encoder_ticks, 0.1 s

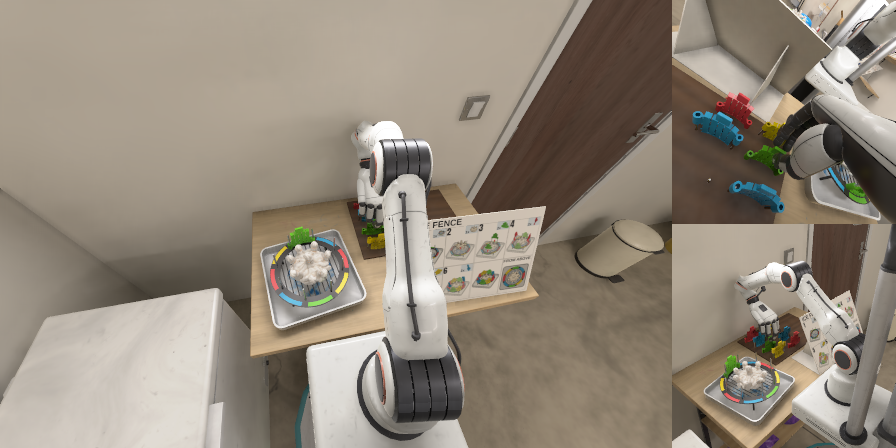R joints 8 53 66 -50 125 129, 589 -119 922, -6 -1 -100, -100 0 6, 11, tips 22 49 176, 34 81 178, 9 83 178, -14 57 94, -30 55 84. Torso joints 573. Base. Camera 18 142 1634, 62 -12 -77, -18 -98 0
2140,2654,2803,1482,3474,3517,11,22,49,176,34,81,178,9,83,178,-14,57,94,-30,55,84,573,0,0,2048

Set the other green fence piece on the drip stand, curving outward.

2141,2657,2806,1491,3461,3525,3,22,53,176,34,75,178,9,78,178,-14,58,93,-30,55,84,573,0,0,2048
